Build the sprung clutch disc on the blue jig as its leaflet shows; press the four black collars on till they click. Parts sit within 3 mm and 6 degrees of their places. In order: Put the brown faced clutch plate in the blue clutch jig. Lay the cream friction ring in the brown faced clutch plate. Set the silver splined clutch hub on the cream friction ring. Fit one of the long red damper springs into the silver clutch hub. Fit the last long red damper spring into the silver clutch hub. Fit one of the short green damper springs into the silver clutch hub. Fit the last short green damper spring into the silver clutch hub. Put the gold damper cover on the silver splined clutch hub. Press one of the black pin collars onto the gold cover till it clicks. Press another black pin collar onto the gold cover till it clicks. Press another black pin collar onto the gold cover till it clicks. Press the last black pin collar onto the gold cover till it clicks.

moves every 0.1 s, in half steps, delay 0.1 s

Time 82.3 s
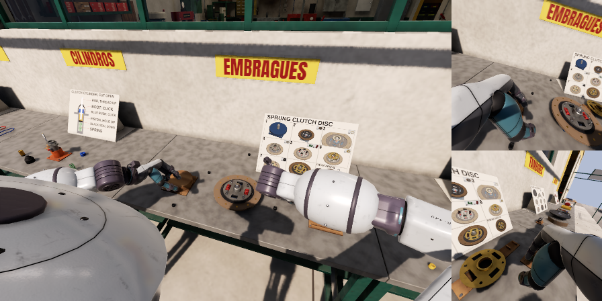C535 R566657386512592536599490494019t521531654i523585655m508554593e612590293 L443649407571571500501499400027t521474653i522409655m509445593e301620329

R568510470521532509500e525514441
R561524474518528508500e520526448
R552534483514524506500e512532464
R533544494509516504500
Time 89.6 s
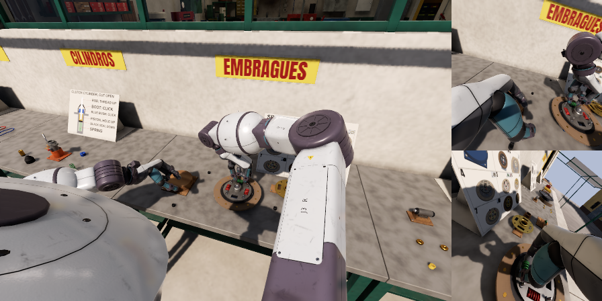C535 R510661422500600500594500466010t521537653i523579655m508555581e549567349 L443649407571571500501499400027t521474653i522409655m509445593e301620329

hold
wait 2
Rt500503499i500497499
Rt500501500i500500501
Rt500499500i500501500
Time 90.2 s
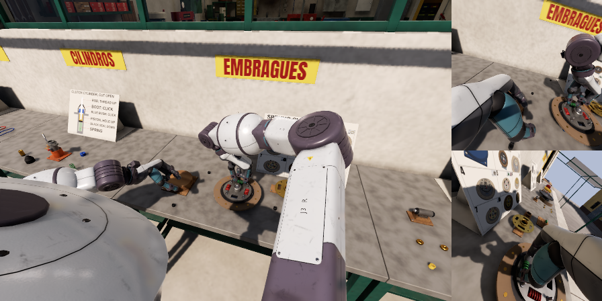C535 R510662422500600500594500466010t521537653i523579655m508555581e549567349 L443649407571571500501499400027t521474653i522409655m509445593e301620329

Ri500501500
R500502500t500499500i500501500
Rt500499500i499502500
Rt500498500i499503500
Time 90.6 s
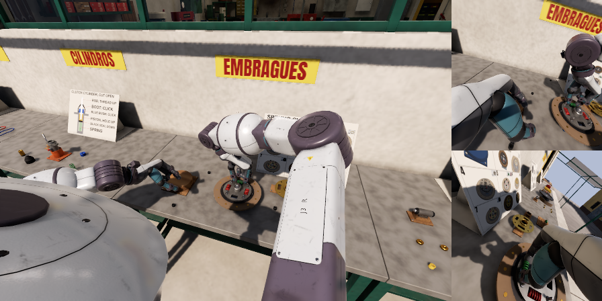C535 R510662422500600500594500466012t521535653i523580655m508555581e549567349 L443649407571571500501499400027t521474653i522409655m509445593e301620329

Ri499504500
Rt500499500
hold
Ri500502500
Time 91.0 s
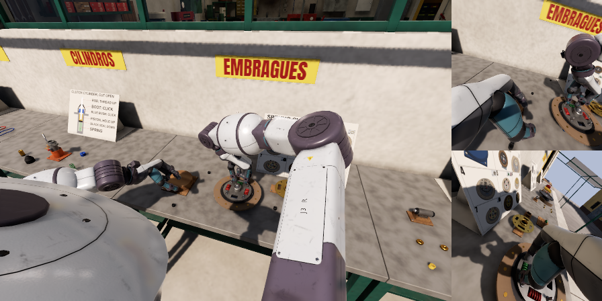C535 R510662422500600500594500466015t521534653i523583655m508555581e549567349 L443649407571571500501499400027t521474653i522409655m509445593e301620329

Rt501499500
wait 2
R500500500
R502496504
R500494504i499500500
Rm500500503
R500498500t499500500i500499500m500499506
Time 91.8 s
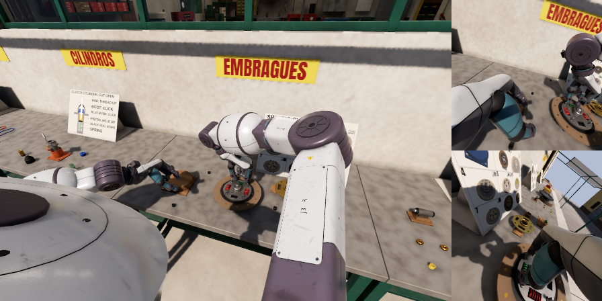C535 R510661422500600500594500466016t522533653i523584655m508555581e549567349 L443649407571571500501499400027t521474653i522409655m509445593e301620329

Rm500500506
Rm500500503
Rm500500503
Rm500500503
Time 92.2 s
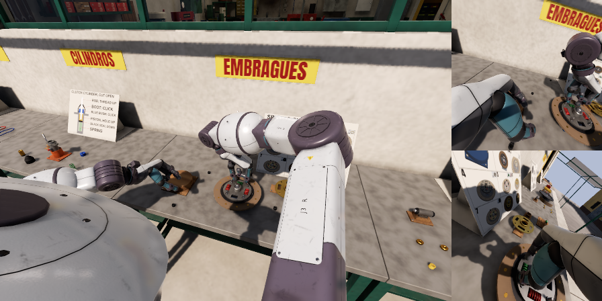C535 R510661422500600500594500466015t521533653i523583655m508554587e549567349 L443649407571571500501499400027t521474653i522409655m509445593e301620329

hold
Rm500500503
Rm500500503
hold
Rm500500502
hold
R500490500 L508500498501504502500t500496500i500505500
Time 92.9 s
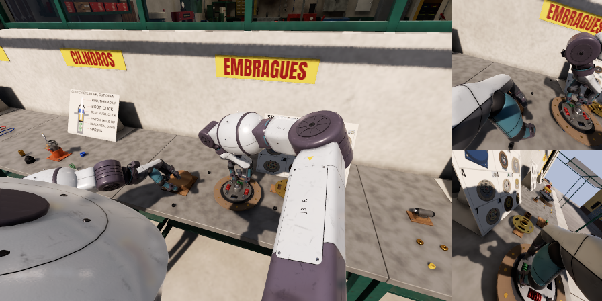C535 R510661422500600500594500466015t521533653i523583655m509554592e549567349 L443649407571571500501499400027t521474653i522409655m509445593e301620329

R500474500 L522500495504508503500t500497499i500504499
R507454492503498501500e516466483 L545500491506516503500t501488498i501512498m500500498
R522444474507492501500e538448466 L570502487508524507500t500498500i500502500m500500501
R547448452513486502500 L588502482511530508500t500497500i500504500m500501500
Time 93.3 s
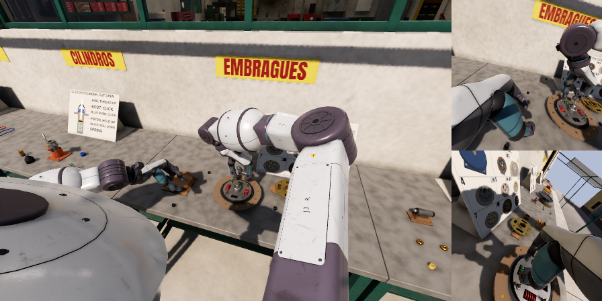C535 R511655422500600501594500467015t521533653i523583655m509554593e550564348 L448649406569572497494502400016t521468652i523417654m509445592e303622332

R569472429517480502500 L600504478512532509500t501490498i502511498m500500497
R582492415522476504500 L604504478514534509500t500502500i500498500m500500501e568528568
R581498411522474504500 L607504479512536509500t500503501m500500501e575522571
R581496411522474504500 L604504478512536509500e578518569
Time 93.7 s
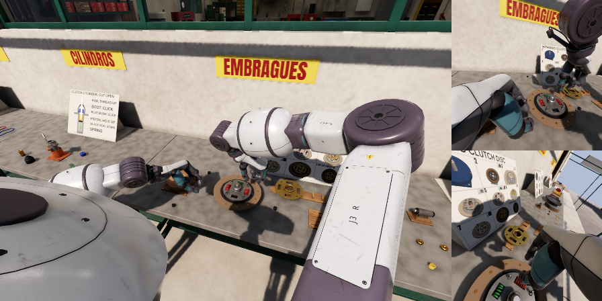C535 R524650408497599514598505481015t521533653i523583655m509554593e569555333 L468650401563577488470509405010t522464652i524421654m509446591e315629345

R580498412522474504500 L602504479514534509500e582516567
R581500411522474504500e616508365 L602504479514534509500
R584500412522474504500e613518351 L604502478514536509500
R582498415522474504500e603532345 L601502477511534508500
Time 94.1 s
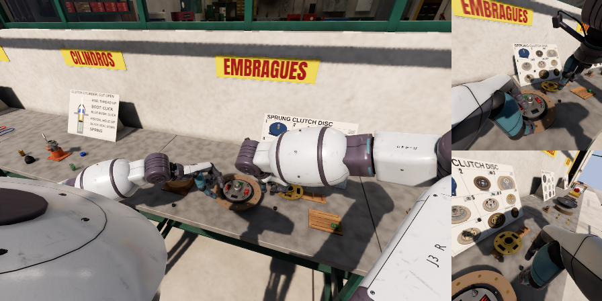C535 R540649391491595529600509501015t521533653i523583655m509554593e594553308 L488651397553582480447514416018t521469653i523415654m509446593e332632359

R574500419522476502500e595546340 L593504479511532508500
R568498425520478503500e579554339 L585502481511528508500
R561500433518482504500e564558345 L577502483510526506500
R558498439517482502500e554570344 L575502482507524505500
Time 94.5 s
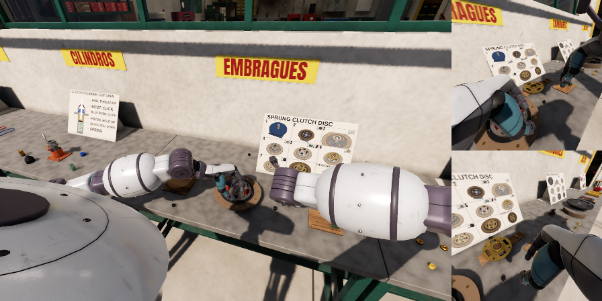C535 R555649375483590540598510519015t521533653i523583655m509554593e613561277 L507652392544587476430516431018t521469653i523415654m509446593e350631370

R556500440517482502500e542588341 L570502487509524504500
R552500445515484503500e533606342 L566504487507522505500
R549500448515486503500e517618350 L561502487507520505500
R546502450514486501500e505622350 L560502486507520505500
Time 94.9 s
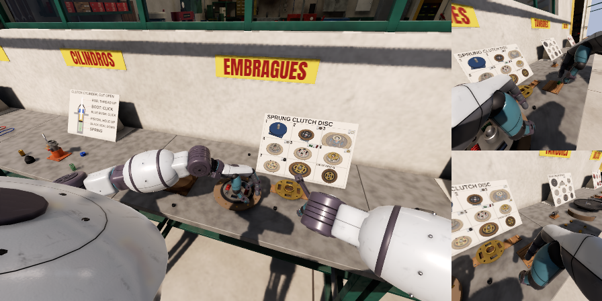C535 R565648364476585547594509532015t521533653i523583655m509554593e622578245 L520653389536590474419517445018t521469653i523415654m509446593e364630376

R549502448514484501500e489628345 L560504486509520504500
R550500446515484503500e472618342 L563500486509522504500
R556500443517484502500e457594344 L566502483508522507500
R562500437518482504500e441570341 L576504482509526509500
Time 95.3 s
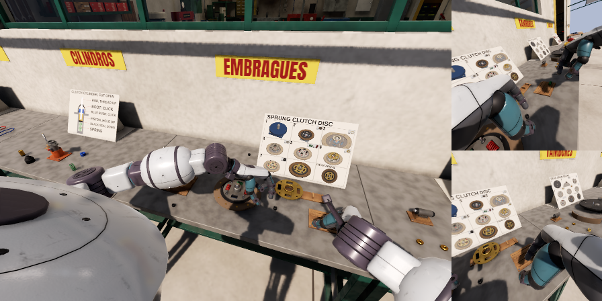C535 R574648355469579553590506543015t521533653i523583655m509554593e620602216 L533653387529592474411517458018t521469653i523415654m509446593e378628380

R568500432520478503500e427558335 L591504478511530508500
R564500438520482503500 L601504477513534507500
R548502454515486503500 L605504475514534509500
R528500476508492502500 L606504477514534509500
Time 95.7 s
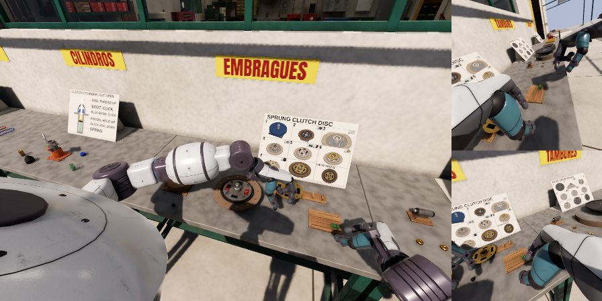C535 R586647343461572558584501555015t521533653i523583655m509554593e608614185 L550654382519595476403514480018t521469653i523415654m509446593e399625384

L604506478514534509500
R502500499 L603506476514534509500
L604504474514534509500e635472473
L603506472514534509500e633450469
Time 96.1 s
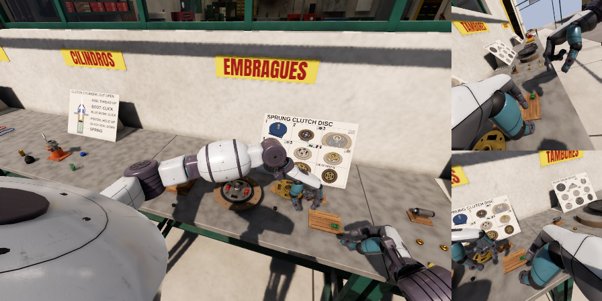C535 R588647341459571558582501557015t521533653i523583655m509554593e604615179 L571656378507598482400508505018t521469653i523415654m509446593e426622381

L601506473514534509500e630424464
L588516478513530507500e618424461
L572530482510524506500e598448459
L544540490506514503500e563486469
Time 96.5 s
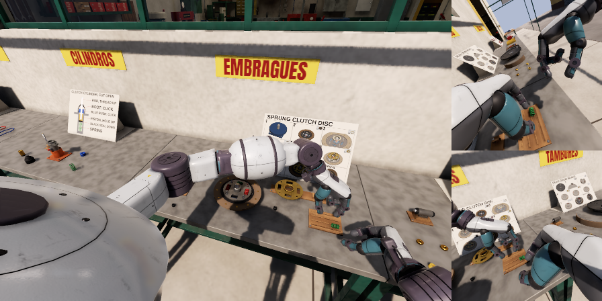C535 R588647340459570558582501557015t521533653i523583655m509554593e604615179 L590658373498599489404501528018t521469653i523415654m509446593e453609374

L520542496504506500500e527510483
L503528501
L497514499
hold
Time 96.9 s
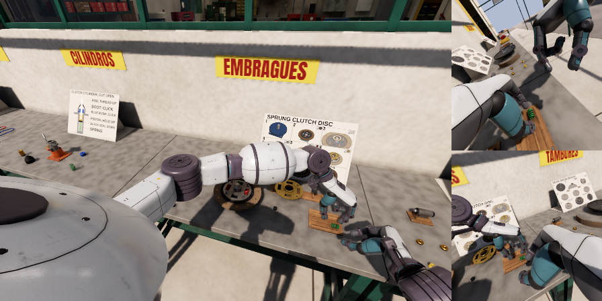C535 R588647341459570558582501557015t521533653i523583655m509554593e604615179 L594665372497600491405499533018t521469653i523415654m509446593e461609370

hold
hold
hold
hold
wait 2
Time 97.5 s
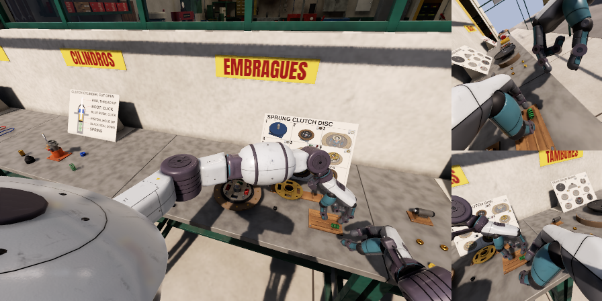C535 R588647341459570558582501557015t521533653i523583655m509554593e604615179 L594665372497600492405500532018t521469653i523415654m509446593e461609370

L511508499
L520518496
L522524495
L516524496500498500500
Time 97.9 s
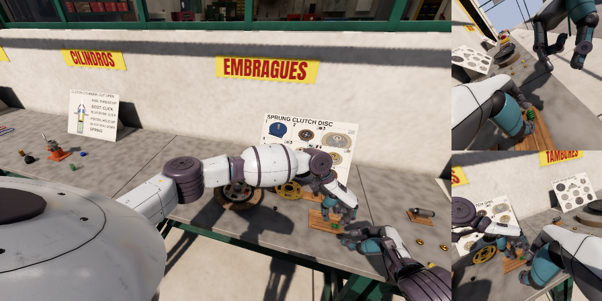C535 R588647341459570558582501557015t521533653i523583655m509554593e604615179 L596667371497600491405500533018t521469653i523415654m509446593e463610368

L508522498
L503520496
L500512500
hold
